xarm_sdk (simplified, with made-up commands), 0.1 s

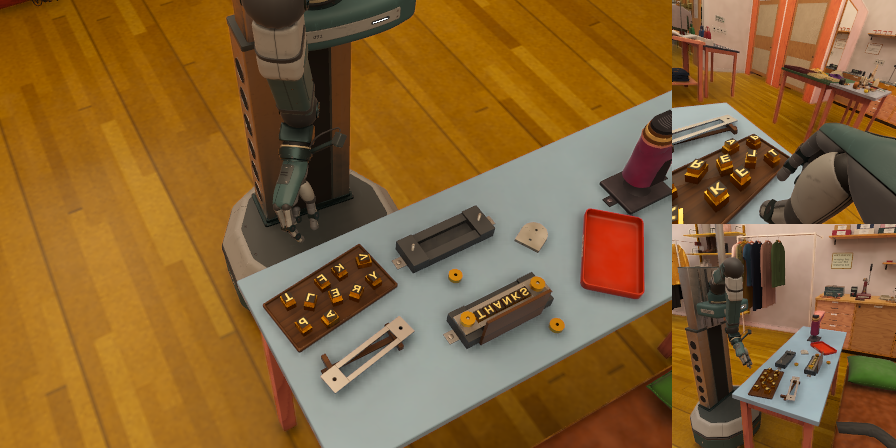R 406 -159 807, 47 16 -87, 50 -86 12, 15, tips 15 25 125, 15 68 125, 6 44 75. Camera 1160 -403 1894, -55 22 -80, 39 92 -1
arm.set_servo_cartesian([405.9, -159.3, 806.9, 172.4, -29.0, 34.1])
arm.set_gripper_position(137)
arm.move_thumb(15.2, 25.5, 124.5)
arm.move_index(15.1, 68.3, 125.3)
arm.move_middle(6.3, 43.6, 74.8)

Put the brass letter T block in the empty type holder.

arm.set_servo_cartesian([415.8, -167.0, 806.0, 169.8, -21.7, 41.8])
arm.set_gripper_position(140)
arm.move_thumb(15.3, 25.2, 124.6)
arm.move_index(14.8, 67.8, 125.4)
